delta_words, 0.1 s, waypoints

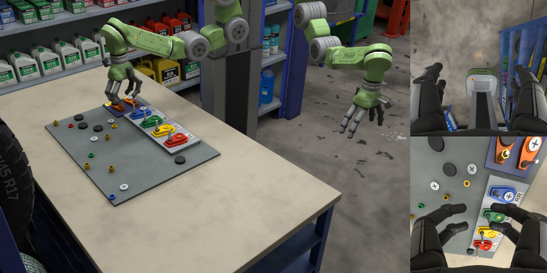R -302 694 1295, 0 100 0, 60 -1 80, 38, tips 19 -27 131, 18 27 131, -18 26 130, -18 -27 131. L 533 749 1176, 0 100 0, -86 0 -51, 126, tips 18 74 147, 18 -74 147, -18 -74 147, -18 74 147. Base. Camera 826, -1 55 83, 100 1 0

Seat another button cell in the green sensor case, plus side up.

R left 43 down 17 near 41 cw 31 tipleft 1 open 1t500500499i500500500m500500500r500500500 L down 1 tipaway 0 B500500500
